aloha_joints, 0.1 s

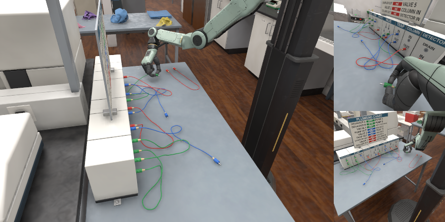R joints 49 37 51 37 -106 -77, 505 -315 32, -26 26 -93, 76 65 -3, 0, tips 23 41 129, 25 67 131, 8 52 77, -13 50 69. Torso joints 722. Base. Camera 668 951 680, -15 -80 -58, -98 18 0
[0.860, 0.654, 0.896, 0.647, -1.850, -1.351, 0.00, 0.023, 0.041, 0.129, 0.025, 0.067, 0.131, 0.008, 0.052, 0.077, -0.013, 0.050, 0.069, 0.722, 0.000, 0.000, 0.000]

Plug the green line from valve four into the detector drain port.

[0.826, 0.606, 1.087, 0.580, -1.859, -1.141, 0.00, 0.024, 0.048, 0.125, 0.026, 0.060, 0.127, 0.008, 0.054, 0.076, -0.013, 0.051, 0.068, 0.722, 0.000, 0.000, 0.000]
